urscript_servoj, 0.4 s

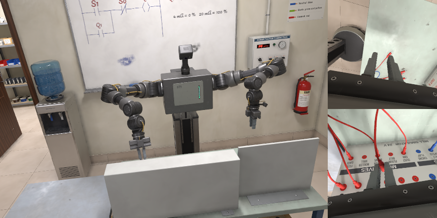R joints 112 45 -118 95 -55 -4 131, 655 -347 224, 47 8 -88, -16 99 0, 11. L joints 125 55 -123 131 -75 13 72, 400 360 212, 0 0 -100, 100 0 0, 24. Torso joints 739. Base. Camera 1724 -261 960, -92 4 -39, 8 99 -9
servoj([1.9582, 0.7913, -2.0530, 1.6569, -0.9630, -0.0688, 2.2793]) # right
rq_move(230) # right
servoj([2.1884, 0.9591, -2.1504, 2.2912, -1.3043, 0.2209, 1.2610]) # left
rq_move(198) # left
set_torso([0.739])
set_base([0.000, 0.000, 0.0000])

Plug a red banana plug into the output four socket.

servoj([1.9432, 0.7439, -2.0679, 1.4747, -0.9689, -0.0587, 2.3270]) # right
rq_move(254) # right
servoj([2.1916, 0.9593, -2.1494, 2.2942, -1.3059, 0.2236, 1.2636]) # left
set_torso([0.738])
set_base([0.000, 0.000, -0.0002])
